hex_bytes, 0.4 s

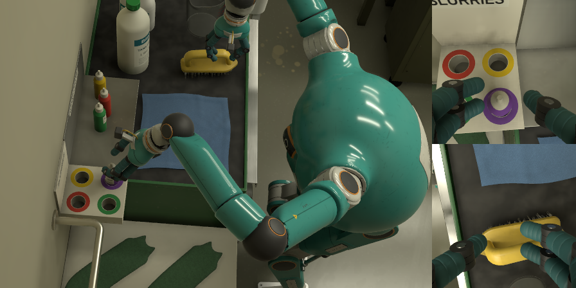R 168 1451 1194, -8 100 0, -100 -8 4, 32, tips 0 -25 145, 12 24 147, -12 24 147. L -99 1446 845, -61 79 8, 14 0 99, 37, tips 0 27 145, 12 -27 146, -12 -26 147. Base. Camera 1563, 9 84 53, 99 -10 0

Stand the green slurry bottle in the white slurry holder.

800800800800800800BEA8008008008008008008008008009BFAC97D4587818B11B1D800800800800800800800800800800800800
